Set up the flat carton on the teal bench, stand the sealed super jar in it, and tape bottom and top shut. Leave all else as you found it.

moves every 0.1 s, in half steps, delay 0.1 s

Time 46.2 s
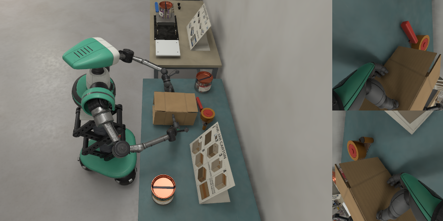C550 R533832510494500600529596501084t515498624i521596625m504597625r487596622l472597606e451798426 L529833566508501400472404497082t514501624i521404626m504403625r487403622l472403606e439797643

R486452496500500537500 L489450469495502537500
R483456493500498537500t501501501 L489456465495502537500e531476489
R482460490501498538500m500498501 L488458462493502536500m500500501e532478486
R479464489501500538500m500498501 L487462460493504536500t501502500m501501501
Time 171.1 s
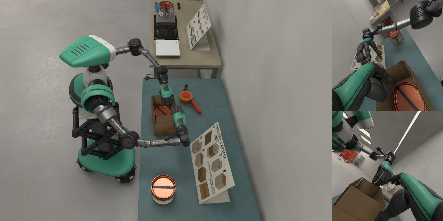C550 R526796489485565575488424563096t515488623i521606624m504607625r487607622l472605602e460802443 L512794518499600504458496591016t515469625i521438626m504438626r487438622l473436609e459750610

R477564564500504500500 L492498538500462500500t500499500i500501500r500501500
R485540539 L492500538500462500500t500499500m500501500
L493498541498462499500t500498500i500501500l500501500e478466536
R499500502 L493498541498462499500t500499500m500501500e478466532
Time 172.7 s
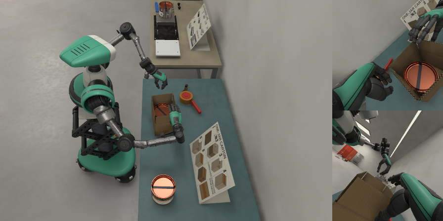C550 R523805498487564575489424564096t515488623i521606624m504607625r487607622l472605602e455808444 L506793552500600500400500500006t515464624i521444625m504442625r487441622l473439609e445733629

L494498539501466498500t500495499i500502500m500502499
L495498522501478498500t500502501i500498501m500499500
L498500506t500498500i500501500m500501500
Lt500502501i500498500m500499500
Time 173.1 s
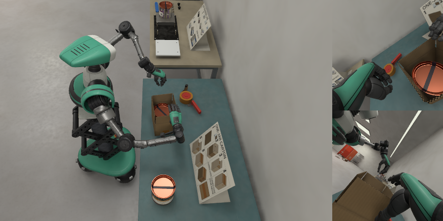C550 R523805498487565575489424564096t515488623i521606624m504607625r487607622l472605602e455808444 L505793557501600500402501483004t515462624i521444625m504443625r487442622l473440609e444732630

L500500500i500499500
hold
hold
L499500502t500501500
L497500501
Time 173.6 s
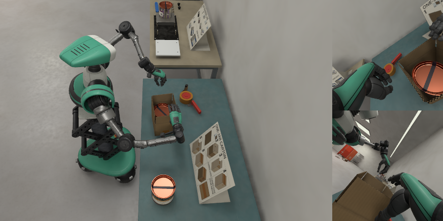C550 R523805498487565575489424564096t515488623i521606624m504607625r487607622l472605602e455808444 L505793557501600500401501483006t515463624i521443625m504442625r487442622l473440609e444732630

hold
hold
hold
R498510504 L501538494
R498520510 L503574484e524520480
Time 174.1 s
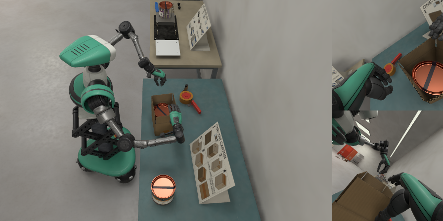C550 R523805498487565575489424564096t515488623i521606624m504607625r487607622l472605602e455808444 L505796557501600500401501483007t515464624i521443625m504442625r487442622l473440609e445733630

R498528514 L505578467
R497528516 L507560457
R497526518 L504534469500500500500
R497522518 L503510484
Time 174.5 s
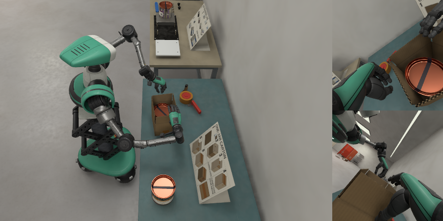C550 R523811501487565575489424564096t515488623i521606624m504607625r487607622l472605602e454811446 L506809550500600500401500483007t515464624i521443625m504442625r487442622l473440609e451738623

R497514512 L505500474
L508502451
L509510439
L510520437e524510439
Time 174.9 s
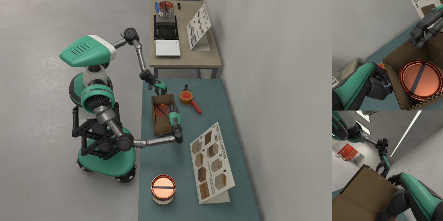C550 R522813503487565575489424564096t515486623i521606624m504607625r487607622l472605602e454812446 L508810542500600500402500483006t515464624i521444625m504442625r487442622l473440609e455739615

Re498496495 L509536443e522516444
L507548453i501498501e521524450
Rt501503501 L505554467i501497501
L502548481
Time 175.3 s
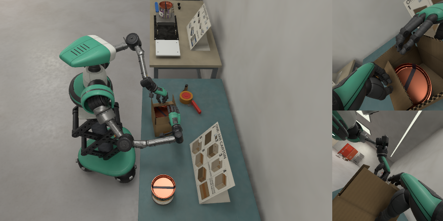C550 R522813503487565575489424564096t514485622i521606624m504607625r487607622l472605602e454811446 L510817533500600501402500483006t515464624i521444625m504442625r487442622l473440609e459743605

Rt501504501 L498496506i501497501
L494444534i500499501
Rt501503501 L489440567e472464566
R498496504t501503501 L484472584e468474575
